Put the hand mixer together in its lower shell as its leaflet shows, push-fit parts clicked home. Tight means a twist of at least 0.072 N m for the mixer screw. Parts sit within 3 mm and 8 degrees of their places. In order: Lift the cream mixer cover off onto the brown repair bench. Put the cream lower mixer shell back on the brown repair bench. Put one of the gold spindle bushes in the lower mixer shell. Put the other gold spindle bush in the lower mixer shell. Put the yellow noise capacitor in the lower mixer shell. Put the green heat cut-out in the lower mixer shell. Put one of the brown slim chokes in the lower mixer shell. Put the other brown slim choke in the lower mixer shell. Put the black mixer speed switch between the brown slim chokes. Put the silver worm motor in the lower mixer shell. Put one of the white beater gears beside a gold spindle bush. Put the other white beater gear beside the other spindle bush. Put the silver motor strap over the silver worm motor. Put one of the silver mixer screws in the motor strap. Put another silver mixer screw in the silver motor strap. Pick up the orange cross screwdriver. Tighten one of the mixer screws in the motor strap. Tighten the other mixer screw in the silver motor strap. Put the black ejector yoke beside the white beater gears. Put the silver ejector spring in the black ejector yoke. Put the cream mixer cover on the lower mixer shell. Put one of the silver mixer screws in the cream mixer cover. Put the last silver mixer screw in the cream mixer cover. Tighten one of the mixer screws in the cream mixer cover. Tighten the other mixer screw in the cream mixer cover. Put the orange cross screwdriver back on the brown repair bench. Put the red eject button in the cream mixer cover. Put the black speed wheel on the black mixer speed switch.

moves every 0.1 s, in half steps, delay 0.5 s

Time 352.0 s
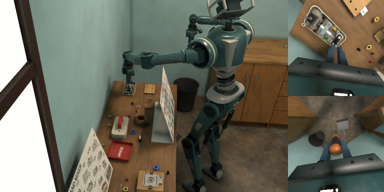C534 R600762818500600500442500419031e674707803 L478793715500600500544500410012e511714652

L503510501
L503512501
L500512500
L498510501
L500510500
L500510500
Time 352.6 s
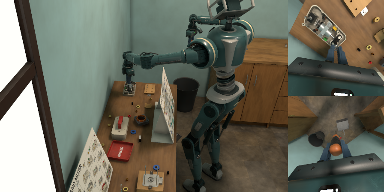C534 R600762818500600500442500419031e674707803 L478793716500600500545500411012e511714653

L499510498
L500510500
L500512500
L500512500
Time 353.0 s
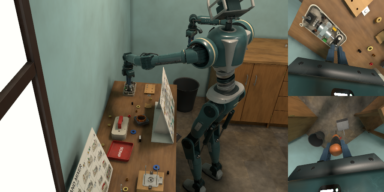C534 R600762818500600500442500419031e674707803 L478796716500600500545500411012e511715654

L500510500
L500510500
L500510500
L500510500
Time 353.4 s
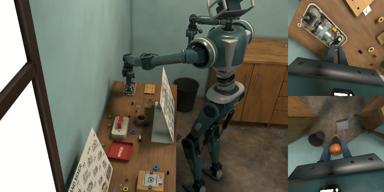C534 R600762818500600500442500419031e674707803 L478798716500600500545500411012e512716654

L500510500
L500512500
L500512500
L500510500
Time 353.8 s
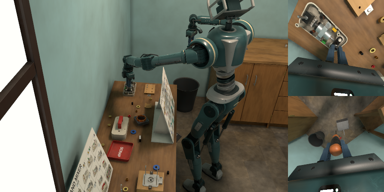C534 R600762818500600500442500419031e674707803 L478801716500600500545500410012e512718655

L500510500
L500510500
L500510500
L500510500
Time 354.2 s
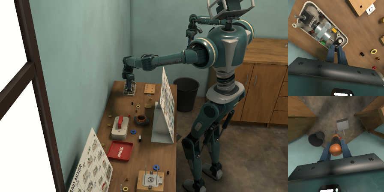C534 R600762818500600500442500419031e674707803 L478803716500600500545500410012e512719656

L500508500
L500500500
hold
hold
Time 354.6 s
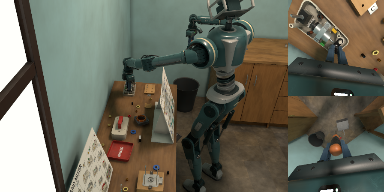C534 R600762818500600500442500419031e674707803 L478805716500600500545500410012e513720657

hold
hold
hold
L500500500500500500510
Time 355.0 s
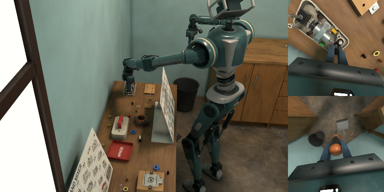C534 R600762818500600500442500419031e674707803 L478806716500600500545500410012e513721657

L502500499500500500505
hold
L500500500
hold
L500488500
L500474500
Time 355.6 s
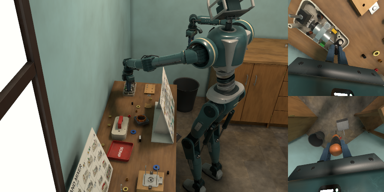C534 R600762818500600500442500419031e674707803 L478806716500600500545500410016e513721657

L500456500
L499440498
L501430482
L504428463
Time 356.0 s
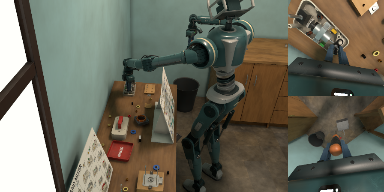C534 R600762818500600500442500419031e674707803 L478806716500600500545500410017e513721657

L505450441
L507480427
L507500436
L506508458
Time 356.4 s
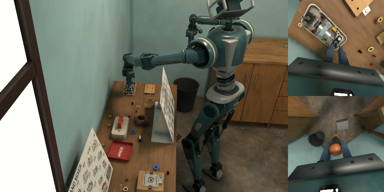C534 R600762818500600500442500419031e674707803 L478795715500600501545501410017e511716653

L503508481
hold
hold
hold
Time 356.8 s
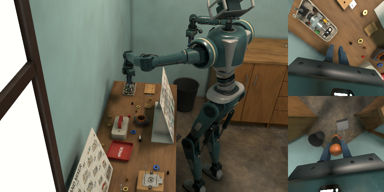C534 R600762818500600500442500419031e674707803 L480786702500600501545501411017e510710638

B499501500
B495506500
B489513500
B483519500
B478525501
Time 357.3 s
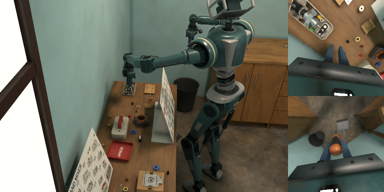C534 R600762818500600500442500419031e674707803 L480787698500600500545500411017e510709633

B474529501
B472532500
B472532500
B473531501
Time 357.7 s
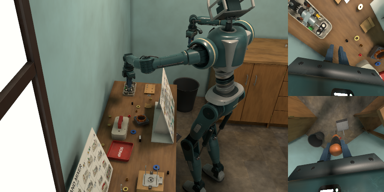C534 R600762815500600500442500419031e673707799 L480787695500600500545500410017e510709630

L500500500 B476528501
B480523500
B486516500
B492510500
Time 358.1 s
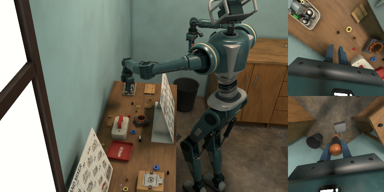C534 R599762798500600500442500418031e672707783 L479787678500600500545500411017e509709613

hold
hold
hold
hold
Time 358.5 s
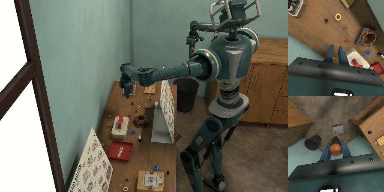C534 R597761781500600500442500418031e671707766 L477787661500600501545500411017e508709596

hold
hold
hold
L498492490500496500500
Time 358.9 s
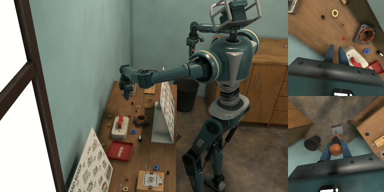C534 R597762778500600500442500418031e670707763 L477787658500600500545500411017e508709593

L496486476500488500506
L492488458500478500500
L489492441500468500516
L488496429500456500500
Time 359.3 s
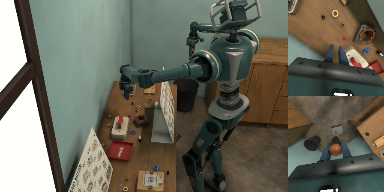C534 R597762778500600500442500418031e670707763 L477787658500600500545500411017e508709593

L485498421500444500510
L484500420500440500500
L486502419499440498500
L486506419499440498500
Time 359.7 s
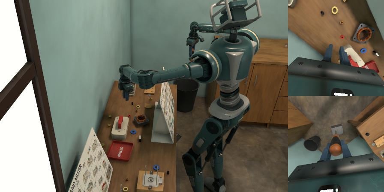C534 R597762778500600500442500418031e670707763 L476785652500600500553500415023e508708588

L485510421500444500500
L487518431500456500500
L492522447500468500500
L494522467498480501500
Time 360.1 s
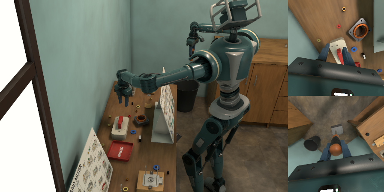C534 R597762778500600500442500418031e670707763 L473785636500600500582501442041e512706576

L496518486500490500500
L500512496500496500500
L500506500500498500500
L500502500
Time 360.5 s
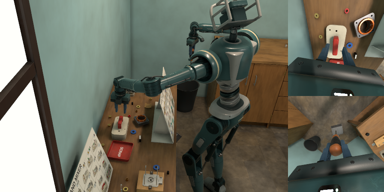C534 R597762778500600500442500418031e670707763 L470787619500600501598500480041e517704566

L500502500
hold
hold
hold
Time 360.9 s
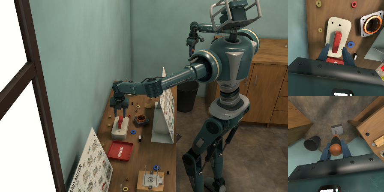C534 R597762778500600500442500418031e670707763 L470791614500600500600500491041e517705565

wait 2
L501512502500498500500
L501526502
L500534500
L500534500
L502528499
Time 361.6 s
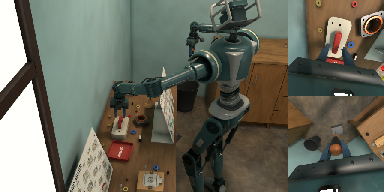C534 R597762778500600500442500418031e670707763 L470791614500600500600500491041e517705565

L502520499
L500514500
L500510500500500500472
L500504500
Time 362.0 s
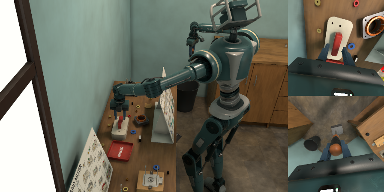C534 R597762778500600500442500418031e670707763 L470796614500600500600500492041e516707567

hold
L500500500
hold
hold
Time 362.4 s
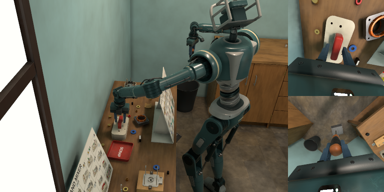C534 R597762778500600500442500418030e670707763 L470801614500600500600500492041e516708568

hold
hold
L500486500
L500468500
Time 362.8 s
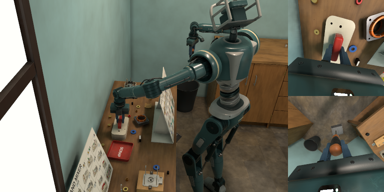C534 R597762778500600500442500418030e670707763 L470802614500600500600500492023e516709569

L499448503
L500434511
L506424533
L511422559
L514430581e480486533
L516444596e472490551
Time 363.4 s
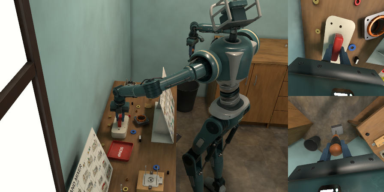C534 R597762778500600500442500418030e670707763 L470797614500600500600500492023e516707567

L516452602e471502563
L517460604e474504566
L516472596500500500500e476500570
L514482581e482502563
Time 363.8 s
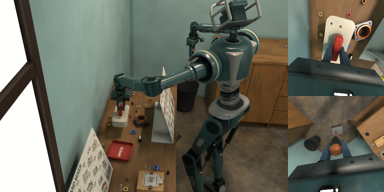C534 R597762778500600500442500418030e670707763 L471781624500600500600500492023e516704566

L511496559
L506506534
L504506514
L502502504
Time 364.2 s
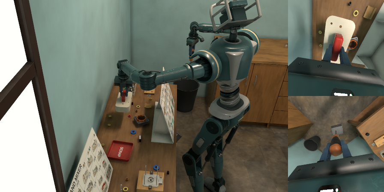C534 R597761778500600500442500418030e670706763 L475771646500600500600500492023e510703579

hold
hold
hold
B503497500
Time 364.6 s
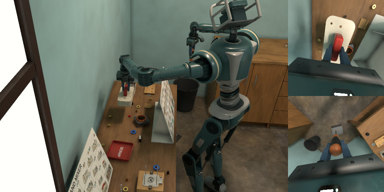C534 R597762778500600500442500418030e670707763 L477771658500600500600500492023e508704590

B507492500
L499498503 B511487500
B516482500
B520477500
B523473500
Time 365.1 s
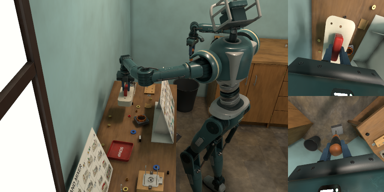C534 R597762778500600500442500418030e670707763 L477771658500600500600500492023e508704590

B526470500
B528468500
B530466500
B531465499
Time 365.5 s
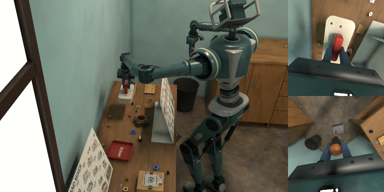C534 R598761787500600500442500418030e671707770 L477771666500600500600500492023e508704598

B531465499
B530465500
B529466500
B527469500
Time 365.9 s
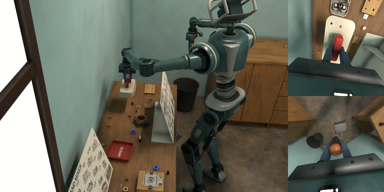C534 R599762805500600500442500418030e672707787 L479771685500600500600500492023e509704615

B525472500
B522476500
B518480500
B513485500
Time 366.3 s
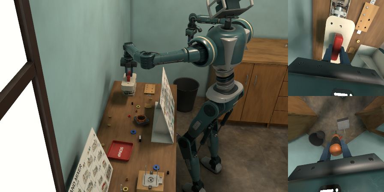C534 R600762826500600500442500418030e674707808 L480771706500600500600500492023e510704636

B509490500
B505495500
hold
hold
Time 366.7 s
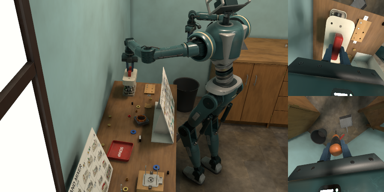C534 R601762842500600500442500418030e675707825 L481771722500600500600500492023e511704653

hold
hold
hold
L500484500
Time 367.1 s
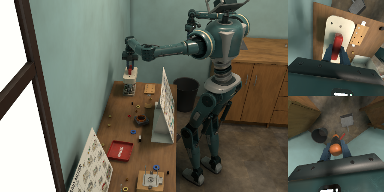C534 R602762847500600500442500418030e675707832 L481771727500600500600500492023e512704660

L503470503
L517474519
L536490537
L551514556500498500500
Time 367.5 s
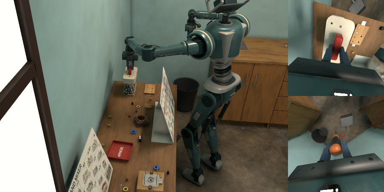C534 R602762847500600500442500418030e675707832 L481771727500600500600500492023e512704659

L559536564
L549548553500498500500
L532548534
L516538517
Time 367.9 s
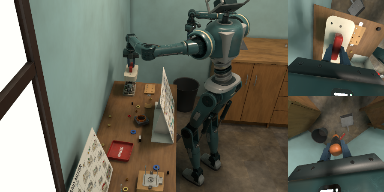C534 R602762847500600500442500418030e675707832 L484766730500600500600500492023e512703660

L507524506
L503512501
L500506500
hold
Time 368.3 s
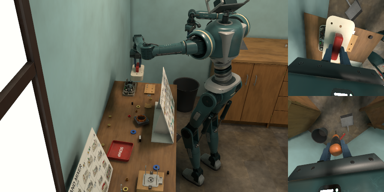C534 R602762847500600500442500418030e675707832 L495775742500600500600500493023e511707669

hold
hold
hold
hold
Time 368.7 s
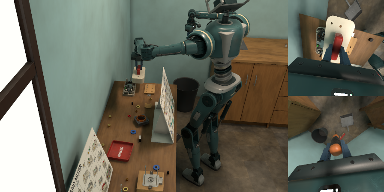C534 R602762847500600500442500418030e675707832 L496780743500600500600500494023e511709671

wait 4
L499498498
hold
hold
hold
L490498491
L476500480
L460500468
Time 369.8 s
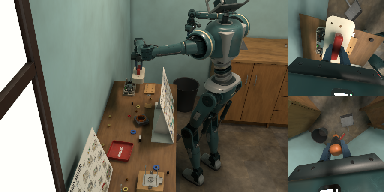C534 R602762847500600500442500418030e675707832 L496780743500600500600500494023e511709671

L447502460
L441506456
L445510459
L464524472
L484536488
